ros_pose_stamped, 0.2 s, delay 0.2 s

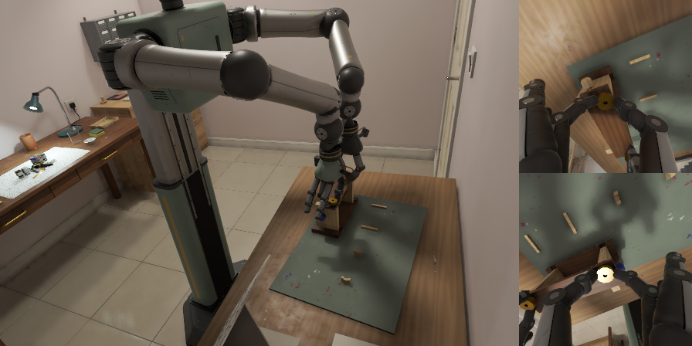R 505 -4 134, 1 0 -100, -35 -94 0, 20, tips 0 -20 144, 23 90 139, 0 18 146, -23 86 141. L 507 151 135, 0 0 -100, 90 -44 0, 20, tips 0 20 144, 23 -90 139, 0 -18 146, -23 -88 139. Base. Camera 814 -811 762, -49 71 -51, 86 49 -15
right_pose: {position: {x: 0.5047, y: -0.0041, z: 0.1344}, orientation: {x: -0.984, y: 0.178, z: -0.004, w: 0.002}}
right_gripper: {position: 0.0202}
right_thumb: {thumb_x: 0.0000, thumb_y: -0.0201, thumb_z: 0.1443}
right_index: {index_x: 0.0230, index_y: 0.0899, index_z: 0.1394}
right_middle: {middle_x: 0.0000, middle_y: 0.0178, middle_z: 0.1456}
right_ring: {ring_x: -0.0230, ring_y: 0.0865, ring_z: 0.1406}
left_pose: {position: {x: 0.5068, y: 0.1508, z: 0.1348}, orientation: {x: 0.848, y: 0.529, z: 0.000, w: 0.000}}
left_gripper: {position: 0.0196}
left_thumb: {thumb_x: 0.0000, thumb_y: 0.0196, thumb_z: 0.1441}
left_index: {index_x: 0.0230, index_y: -0.0898, index_z: 0.1392}
left_middle: {middle_x: 0.0000, middle_y: -0.0177, middle_z: 0.1459}
left_ring: {ring_x: -0.0230, ring_y: -0.0884, ring_z: 0.1393}
base: {forward: 0.0000, left: 0.0000, turn_left: 0.000}

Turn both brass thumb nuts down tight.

right_pose: {position: {x: 0.5036, y: -0.0035, z: 0.1345}, orientation: {x: -0.810, y: 0.586, z: -0.004, w: 0.000}}
right_gripper: {position: 0.0056}
right_thumb: {thumb_x: 0.0000, thumb_y: -0.0082, thumb_z: 0.1402}
right_index: {index_x: 0.0230, index_y: 0.0862, index_z: 0.1408}
right_middle: {middle_x: 0.0000, middle_y: 0.0018, middle_z: 0.1392}
right_ring: {ring_x: -0.0230, ring_y: 0.0777, ring_z: 0.1446}
left_pose: {position: {x: 0.5071, y: 0.1504, z: 0.1348}, orientation: {x: 0.994, y: 0.110, z: 0.001, w: 0.002}}
left_gripper: {position: 0.0051}
left_thumb: {thumb_x: 0.0000, thumb_y: 0.0081, thumb_z: 0.1402}
left_index: {index_x: 0.0230, index_y: -0.0807, index_z: 0.1435}
left_middle: {middle_x: 0.0000, middle_y: 0.0003, middle_z: 0.1389}
left_ring: {ring_x: -0.0230, ring_y: -0.0778, ring_z: 0.1446}
base: {forward: 0.0000, left: -0.0001, turn_left: 0.000}
